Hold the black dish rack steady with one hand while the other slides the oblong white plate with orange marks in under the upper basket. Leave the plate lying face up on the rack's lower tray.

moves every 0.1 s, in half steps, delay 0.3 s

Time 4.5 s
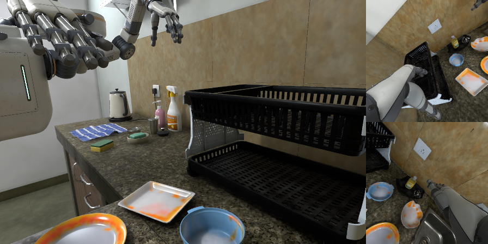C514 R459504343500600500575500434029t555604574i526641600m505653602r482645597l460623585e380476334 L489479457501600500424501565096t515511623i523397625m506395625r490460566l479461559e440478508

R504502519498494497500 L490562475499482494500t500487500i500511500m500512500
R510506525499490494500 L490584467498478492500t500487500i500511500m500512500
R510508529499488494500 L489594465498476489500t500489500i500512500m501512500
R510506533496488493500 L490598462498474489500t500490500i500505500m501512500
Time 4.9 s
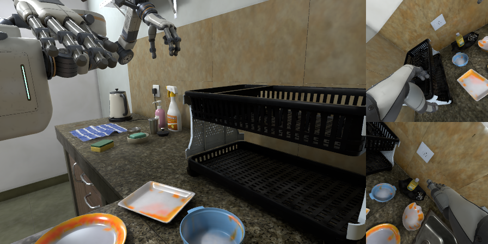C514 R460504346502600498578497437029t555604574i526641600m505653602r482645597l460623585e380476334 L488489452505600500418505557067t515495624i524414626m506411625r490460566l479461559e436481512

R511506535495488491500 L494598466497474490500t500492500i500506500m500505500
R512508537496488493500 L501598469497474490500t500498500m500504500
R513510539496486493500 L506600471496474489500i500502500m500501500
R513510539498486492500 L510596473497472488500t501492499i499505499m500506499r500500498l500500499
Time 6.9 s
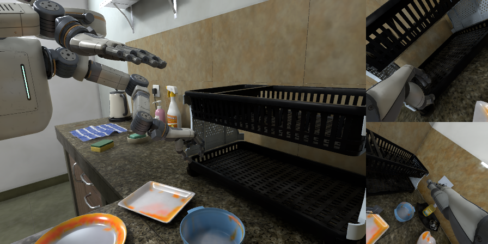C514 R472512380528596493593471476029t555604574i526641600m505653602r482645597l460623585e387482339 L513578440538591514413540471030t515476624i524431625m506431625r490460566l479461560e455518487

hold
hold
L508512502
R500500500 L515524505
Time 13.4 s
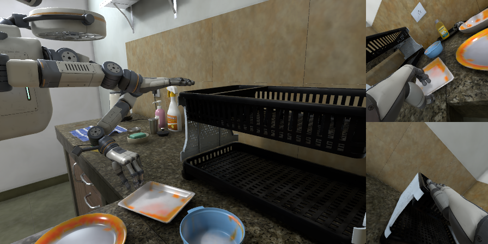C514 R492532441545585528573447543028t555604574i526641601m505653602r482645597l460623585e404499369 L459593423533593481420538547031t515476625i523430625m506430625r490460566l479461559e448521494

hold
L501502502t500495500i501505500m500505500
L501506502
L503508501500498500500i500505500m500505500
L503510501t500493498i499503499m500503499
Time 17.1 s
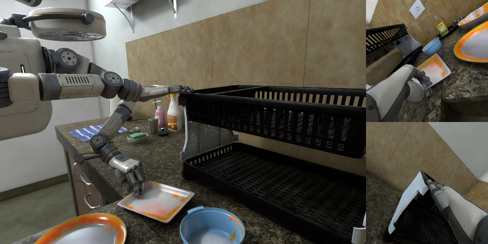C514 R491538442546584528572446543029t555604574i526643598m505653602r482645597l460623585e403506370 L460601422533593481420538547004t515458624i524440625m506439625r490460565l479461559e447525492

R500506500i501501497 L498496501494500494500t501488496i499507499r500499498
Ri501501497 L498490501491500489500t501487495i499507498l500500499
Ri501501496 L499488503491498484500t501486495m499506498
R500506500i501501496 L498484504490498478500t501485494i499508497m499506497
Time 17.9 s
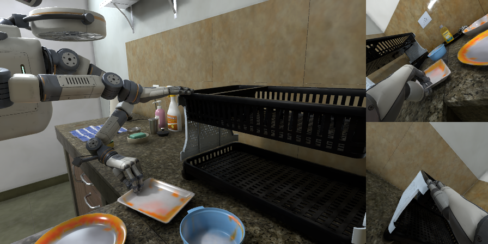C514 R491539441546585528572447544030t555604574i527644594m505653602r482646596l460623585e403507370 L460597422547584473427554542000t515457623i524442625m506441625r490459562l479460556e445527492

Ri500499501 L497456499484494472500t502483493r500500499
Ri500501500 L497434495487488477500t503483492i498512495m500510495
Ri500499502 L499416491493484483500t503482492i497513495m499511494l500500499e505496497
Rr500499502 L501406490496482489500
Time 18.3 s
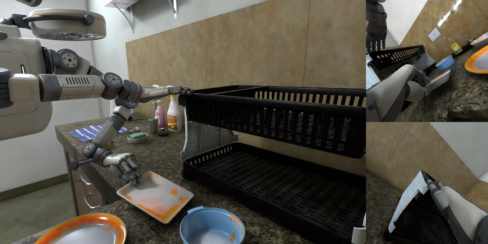C514 R491539441546585527572447544030t555604574i527644595m505653602r482646596l460623585e403507370 L460590422563569464440573534000t515455623i524442625m506441625r490459561l478460555e442532492

L501410486496478489500t503481491i497514494m499514492e495508499
Rr500499501 L505436481497474490500e478532490
Rr500497503 L509464476497470495500t503480490i497516493m499515492r500499499e469550474
L511484475499468498500t504479490e464556461
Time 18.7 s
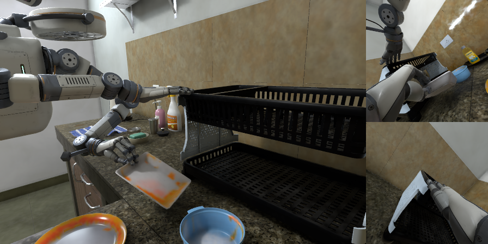C514 R491539441546584527572446544030t555604574i527645596m505653602r482646596l460623585e403507370 L460571421575559469445581522000t515454622i524442626m506440625r490459560l478460554e442531491

Rr501498501 L513492474499466498500t504478489i496516493m499516492l501500499e460558454
L513496474499466498500e456556447
L513496474500466500500t504476488i496518493m499517491r499500499e455550443
L515496473500468500500e456544440
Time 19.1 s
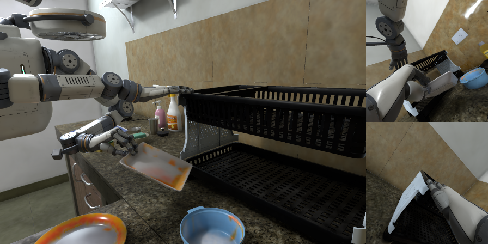C514 R491538441546584528572446544030t555604574i527644597m505653602r482645598l460623585e403507370 L462564416582556487444583509000t515454622i524442625m506441625r490458559l478460554e436541486

Rr500499500 L517496474499468498500t504475487i498519492m497518490l500499499e458538434
Ri500501499r500499499 L520496475501468497500t505474486i498520491e461530432
Ri500499500r500500498 L523494475502468499500t505473485m495519489r500499499e465524428
Ri500499500r500500497 L525494476500468500500t504471484i493518491m494520488e469518426
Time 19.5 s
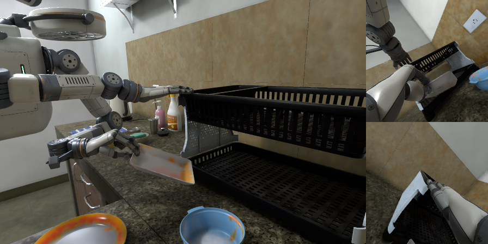C514 R491538441547584528572446544030t555604574i527644597m505653602r483645598l460623585e403507370 L465563411582556508444583494000t515454622i522442626m509441625r490458558l479459553e427552474

Rr500501496 L526496478499468498500t504470483i492516492m494521487e473512425
Rr500501496 L525496479501472497500t506470482i494518491r500500499e475504429
R500500500r500500497 L521496481501476497500t507469482i497521490m497521487l500500499e479500436
Ri500500501r500499501 L518496483499478498500e483496443
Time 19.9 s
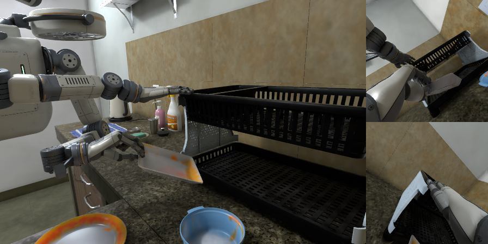C514 R491539441546584527572446544030t555604574i527644596m505653602r482646596l460623585e403507370 L470562407578556529447583480000t515454622i523443625m508441626r490457558l478459552e419557458

Rr500498504 L515498487500482500500t506467480i490518491m496523485e493492451
Ri500499502 L512498489502486499500t507466479m496524485r500499499
Rr500500501 L509498492501488497500
Rr500499502 L504498495t507465478m496524484
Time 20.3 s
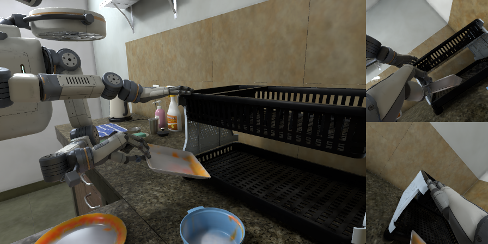C514 R491539441546585527573447544031t555604574i527645595m505653602r482646594l460623585e403506370 L474562404571555543453583471000t516454623i529445625m508440626r490458557l478459552e414558444

L502500499t508465478i490519490
hold
Rr500498503
Lt509467479i496523488
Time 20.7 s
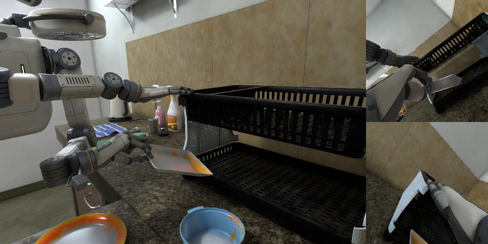C514 R491539441546585527572447544030t555604574i527645596m505653602r482646596l460623585e403506370 L475562402569555548456584468000t516454623i529445625m508440626r490457556l478459551e415556437

hold
R500504500i499499501 L509502504
R501506502 L522508515e495504507
R501508502 L538514526e496506514
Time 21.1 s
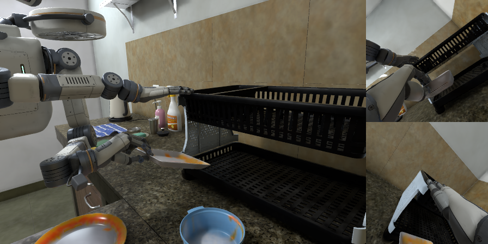C514 R491538441546584527572446544030t555604574i527644596m505653602r482645597l460623585e403506370 L475562402569555548456584468000t516453622i523442626m507442625r490457556l478459551e415556437

R500508500i500498502r500498503 L550520536
R500508500 L561524541
Ri500497503r500498503 L565526545
Ri500496504r501497504 L565526545
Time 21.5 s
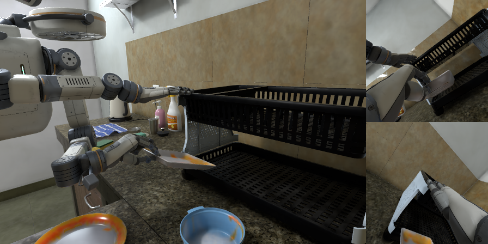C514 R491539441546584528572446544030t555604574i526645595m505653602r482646596l460623585e403507370 L481564406569555548456584468000t516453622i523442626m507442625r490457556l478459551e414556439

Rr501496504 L565526545503500501500t508468480i496525487m498522486
Rr501496505 L565526545
Ri500496504r500497504 L565526545
Rr500497503 L565528545
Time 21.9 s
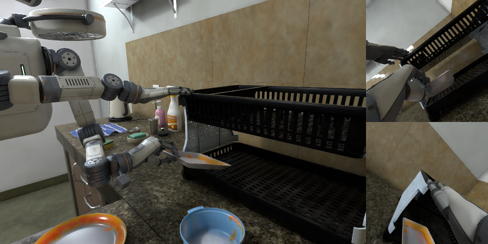C514 R491539441547584528572446543030t555604574i527644595m505653602r482646596l460623585e403507370 L495570416569555548456584468000t516453622i523442626m507442625r490457556l478459551e420556445

Ri500496505r500496504 L565528545
Ri500496505 L568524546
Ri500496505r501496504 L568520546498500501500t507468481i497526487
Ri500497503r501497503 L565516545496500505500
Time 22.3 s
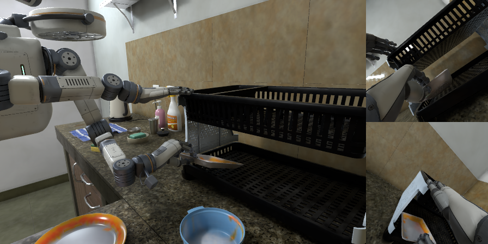C514 R491539442547584528572446543030t555604574i527643596m505653602r482646597l460623585e403507370 L510576426568554549455584469000t516453622i522441626m505443624r490457556l478459551e426555449

Rr501497502 L565516545493500508500
Rr500497501 L558516540490500515500
L546518531487500521500
Rr500498500 L533520520483502523500
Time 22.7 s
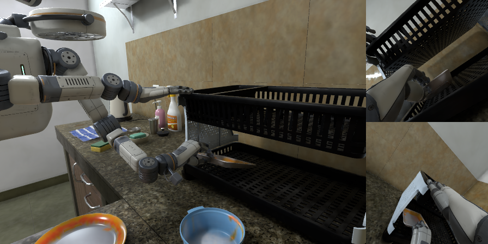C514 R491538442547584528572445543029t555604574i527642598m505653602r482645598l460623585e403507370 L524580437567557548453582467000t516454622i523441626m505443624r490457556l478459551e433552450

Ri500496504r501496502 L525520516483502523500
Ri500496505 L516522512484500521500t507466479m500519488
L508524507486500520500
L505522504488500516500
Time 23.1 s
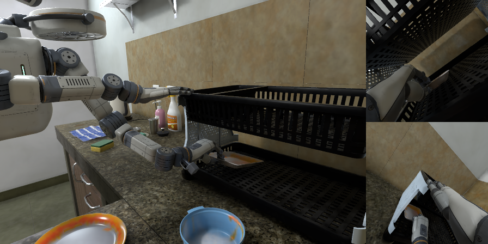C514 R491539442546584528572446543030t555604574i527644596m505653602r482645595l460623585e403507370 L533585443557572541441570459000t516455623i523442625m505444624r490457556l478459551e438549452

Rr500497504 L504518502491500512500i496523488m499517489
Rr500497505 L504514502493500511500
L503512501494500510500t506463477i496522489m499517490
Rr501496505 L503508501
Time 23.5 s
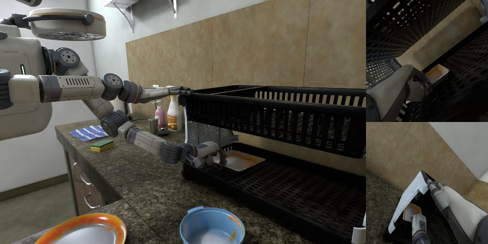C514 R491539442546584528572446544030t555604574i527644596m505653602r482645595l460623585e403507370 L535590444547582533433557453000t516457624i523444625m506445623r490457556l478459551e439548453

Ri500495506r501495506 L502506499498500504500
Rr501494507
L500502500
Ri501496504r501495506
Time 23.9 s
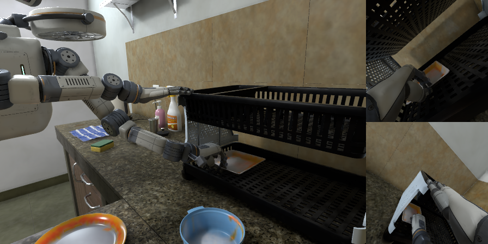C514 R491539442546584528572446544030t555604574i526644596m505653602r482645596l460623585e403507370 L535592444542585531430552451000t516458624i523444624m506445623r490457556l478459551e440547452

Lt505462477m499516491
Rr500496505
Ri500496504
Rr500496505 L503504501
hold
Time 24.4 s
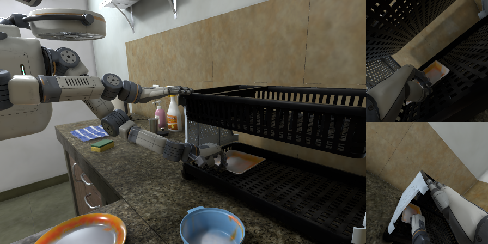C514 R491539441547584528572445543030t555604574i527643597m505653602r483645597l460623585e403507370 L535592444542585530430552451000t517458624i523444624m507445623r490457556l478459551e440547452

hold
Rr500497503 Lt504461476i496520490
hold
Lt502469484i497515493m497513493
Rr500496505 Lt500489496i499505498m499504498
Ri500496505 L502500499t500501500i500499500m500499500
L502496499t500503500i500497500m501497500
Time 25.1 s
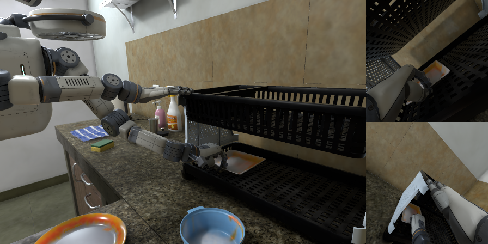C514 R491539442547584528572446543030t555604574i527643597m505653602r482645597l460623585e403507370 L535592444542585531430552451000t517458624i523445624m508444623r490457556l478459551e440547452

Rr500494505 L500492500500500500500t500505499i500495500m501495500
Ri500496504r500494506 L497484499502500496500t499510499i500492500m500492501r500502503l500501501
Rr500495504 L494476497506502490500t499511500i500494501m498496502r500501503l501502505
Rr500496504 L486470492510502485500t498509500i500499501r500502506l500501504
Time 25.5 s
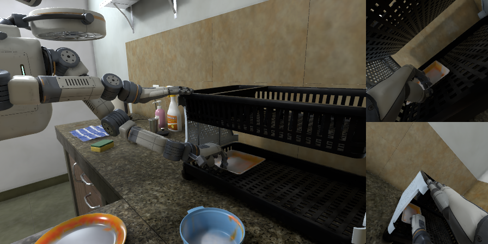C514 R491539441547584528572445543030t555604574i527644597m505653602r482645598l460623585e403508370 L535591444542586530430551451004t517461624i523442625m509443623r490457556l478459551e440547452

R500508500 L478468485512500481500t499503500m498500501r500501504l500501503
R500494500r500495505 L464474474513500479500t500498500r500500502l500500502
R498480497 L455482470514500480500r500500502
R495466487498504504500r500497504 L458490478506506494500r500500502l501500502e477512516
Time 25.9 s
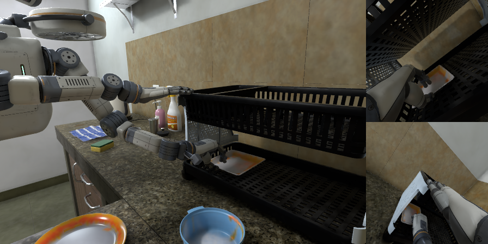C514 R491539442547584528572445543030t555604574i527643597m505653602r482645597l460623585e403507370 L533586443549580534434560454021t515472624i523436626m507437625r490459561l478460555e438549454

R489456474500508504500i500501499r500501500 L462494487496512509500r500500502e476512535
R482460457500512504500i500503497r500504497 L470496496490512519500r500500502l500500502e479510540
R479468443499516505500r500504496 L477498500488512523500l500500502e483506535
R478472439497518506500i500502498 L482498501487512521500
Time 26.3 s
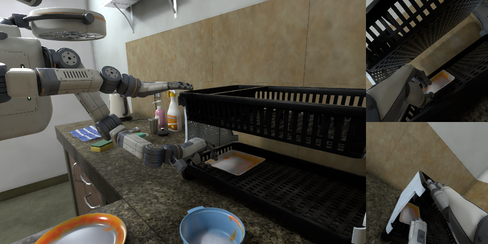C514 R490533439546585526574447542028t555604574i527640601m505653602r483641602l460623585e403504368 L524582438557573537438568460018t515470624i523438626m506437625r490459564l478461557e433552456

R478476441497518506500e485472458 L484500500489512520500r500501501
R481480451499514505500r500500499e486464464 L485500502491510517500
R484482456499512505500 L487500501492508514500
R486484464500510504500r500499500 L491500501493506511500
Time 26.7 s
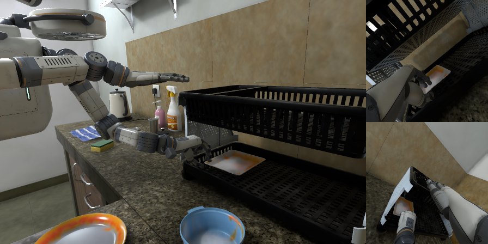C514 R486526427545587520580451533030t555604574i527643597m505653602r483644599l460623585e400500358 L519582437547584525425554461018t515470624i523438626m506437625r490459565l478461559e429553463

R489488469500510504500r500499500 L493500500494504510500
R494494482r500504495 L496500500
hold
hold
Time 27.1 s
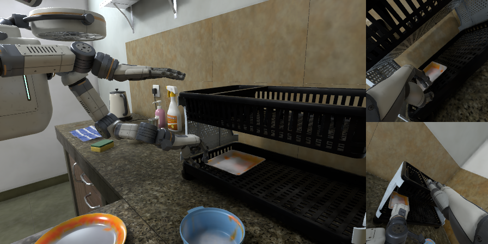C514 R482523418544589515585454526030t555604574i527643597m505653602r483641603l460623585e397495351 L516582437540590517418543463018t515470624i523438626m506437625r490460566l478461560e427553467

hold
Rr500499500 L499508498t500506500i500493500m500493500
Rr499503496 L497516499
L498520501
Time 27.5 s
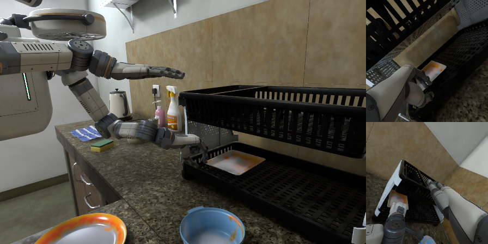C514 R482522416543589515586455525030t555604574i527643597m505653602r483642601l460623585e396494350 L515582437538591517417542463018t515470624i523438626m506437625r490460566l478461560e427553468

L498520501
L500522500
Rr500503496 L500522500
Rr500499500 L500520500
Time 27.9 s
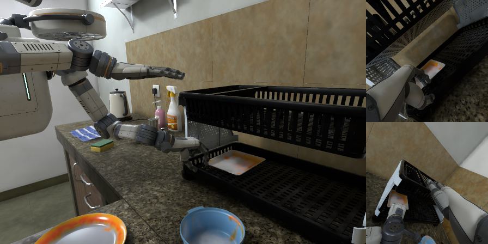C514 R482522416543589515586455525030t555604574i527643597m505653602r483642602l460623585e396494350 L515585437538591517417542463030t515475624i523431626m506431625r490460566l478461560e427554468

Rr500503496 L500516500
hold
L500502500
hold
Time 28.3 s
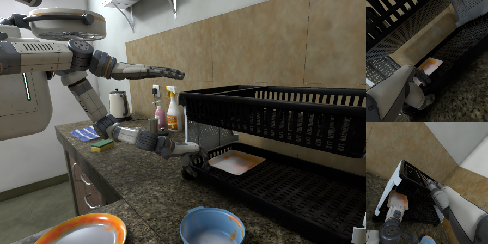C514 R482522416543589515586455525030t555604574i527643597m505653602r483640603l460623585e396494350 L515590437538591517417542463030t515476624i523431626m506430625r490460566l478461560e426554467

hold
hold
Rr500499500
Rr500503496 L500498500
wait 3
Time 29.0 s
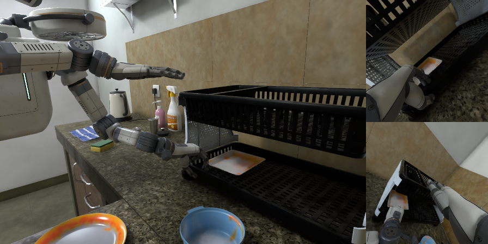C514 R482522416543589515586455525030t555604574i527643597m505653602r483641602l460623585e396494350 L515590437538591517417542463030t515476624i523431626m506430625r490460566l478461560e426554467

L501500502t500496501i500506500m500504501
L502500503
L502500503t500495500i500506500m500505500
Lt500500499i500506500m500506500
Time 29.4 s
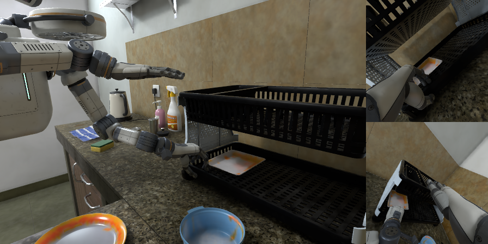C514 R482522416543589515586455525030t555604574i527643597m505653602r483642601l460623585e396494350 L515590437538591517417542463030t515475624i523431626m506430625r490460566l478461560e426554467

L504500502i500506500m500506500
L505500504i500506500m500506500
Lt499499500i500506500m500506500
L503500505t499499500i500506499m500506499
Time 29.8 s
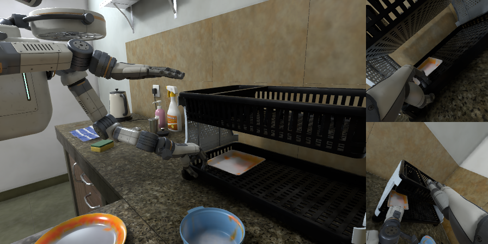C514 R482522416543589515586455525030t555604574i527643597m505653602r483642601l460623585e396494350 L515590437538591517417542463021t516474625i524439626m506437626r490460566l478461560e426554467

L506498510502502499500i500506499m500506499
L509498516502504499500m500506500
L513498523502506499500t500480495i498507497m499506496r500500499l501500499
L515500526t501462487i496513493m499512492r500500497l501500497
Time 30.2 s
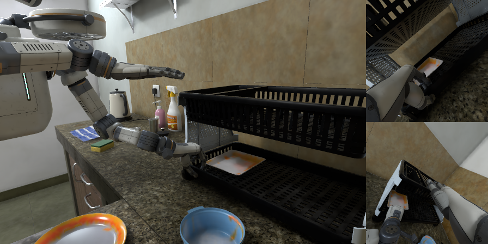C514 R482522416543589515586454525030t555604574i527643597m505653602r483642601l460623585e396494350 L516590438538591517417542463017t516477625i524446626m506445625r490460566l478461560e426554467

L516504523502504499500t503450477i495519489m498516488
L511502515t503454478i495521488m499513491r500500497
L507502508i496523488m497515491r500500497l501500498
Lt503456479l501500498
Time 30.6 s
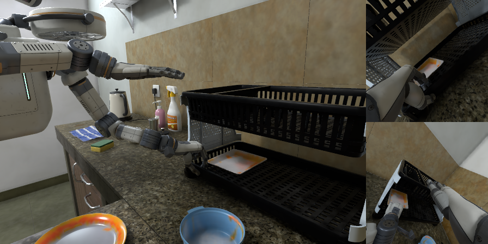C514 R482522416543589515586455525030t555604574i527643597m505653602r483642601l460623585e396494350 L518590442539591516416542466011t517475624i522448625m507451622r490460564l479461558e426553471

Lm499516490r500500497l500500498
Rr500499500 Li494524487r500500497l500500498
Rr499503496 Lt501465487i496518491m498512493r500500498
Lt500488498i499506498m500504498r500500501l501500500
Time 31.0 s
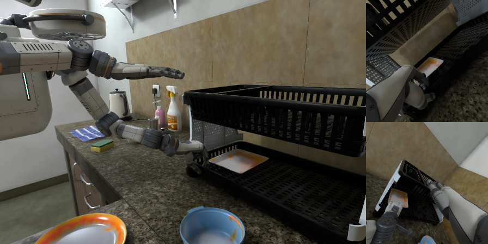C514 R482522416543589515586454525030t555604574i527643597m505653602r483642601l460623585e396494350 L519590443539591516416542467010t518473624i523448625m506451623r490460561l479461555e427553472

L500500500t500501500i500499500m500499500l500500501
Lt500503500i500497500m500497500
Rr500503496 Lt500504499i500495500m500495500l500500501
Lt498508500i500484500m500481501r500500502l500500502
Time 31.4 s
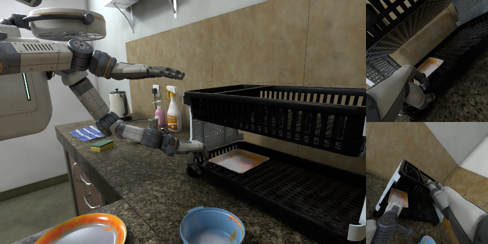C514 R482522416543589515586455525030t555604574i527643597m505653602r483642602l460623585e396494350 L519590443539591516416542467012t518475625i523447626m507450623r490460560l479461554e427553472

Lt497506500i500485500m500483502l500500503
Lt497499500i500490499r500500502
Lt498494500i500497500r500500502
Lr500500502l500500502
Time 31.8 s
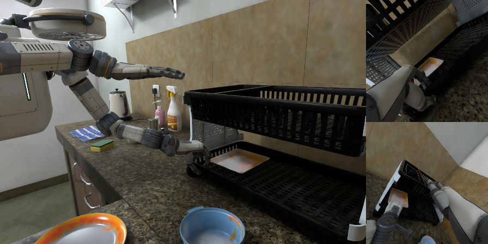C514 R482522416543589515586455525030t555604574i527643597m505653602r483642601l460623585e396494350 L519590443540590516416543467029t517481624i523436626m507438624r490460562l479461556e427553472

Lr500500502
Lt500498500
L501498502t500498500r500499502
hold
L503494501t500498500
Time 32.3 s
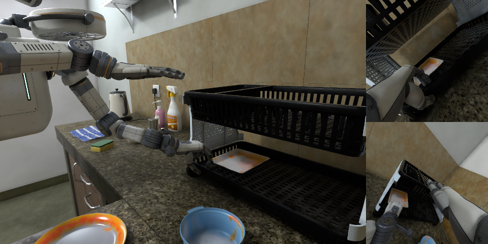C514 R482522416543589515586455525030t555604574i527643597m505653602r483642601l460623585e396494350 L519590443540590516416543467032t515477624i523430626m507431625r490460565l478461559e427553472

L502484499t500497500
L499472498
L490462494t500496499
L481458488e500496507
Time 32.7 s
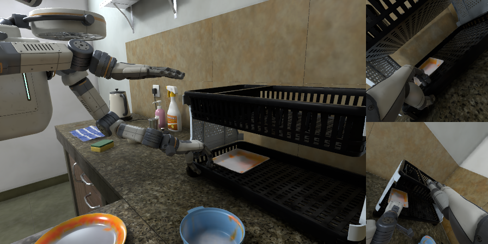C514 R482522416543589515586455525030t555604574i527643597m505653602r483642601l460623585e396494350 L519589443539590516416543467033t515478625i523430626m507431625r491459566l478461559e427552472

L465466476t500499500
L452480465t500501500
L449490463t500502500
L456492468
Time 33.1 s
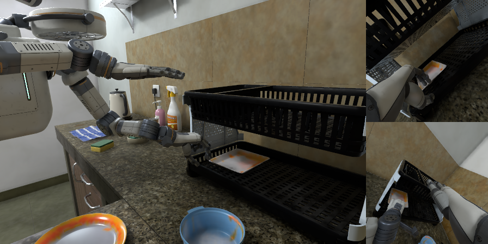C514 R482522416543589515586455525030t555604574i527643597m505653602r483642601l460623585e396494350 L517581441540590516416543467029t515474624i523430626m507431625r491459566l478461559e427552473

L465494472
L472494479
L483496487
hold
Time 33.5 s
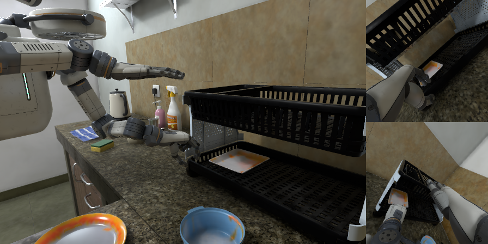C514 R482522416543589515586455525030t555604574i527643597m505653602r483642601l460623585e396494350 L506578434540590516416543467031t515476624i523430626m507431625r491459566l478461559e423554471

hold
hold
hold
hold
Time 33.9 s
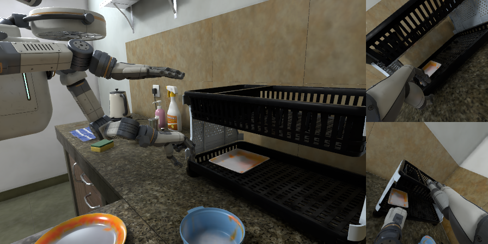C514 R482522416543589515586455525030t555604574i527643597m505653602r483642601l460623585e396494350 L503578431540590516416543467031t515476624i523430626m507431625r491459566l478461559e421555469

hold
hold
hold
hold
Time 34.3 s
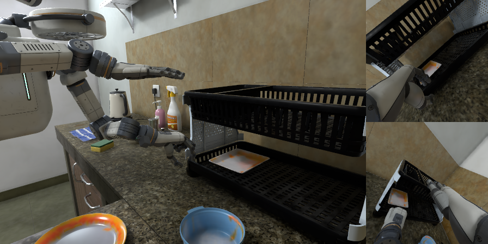C514 R482522416543589515586455525030t555604574i527643597m505653602r483642601l460623585e396494350 L503578431540590516416543467031t515476624i523430626m507431625r491459566l478461559e421555469

hold
hold
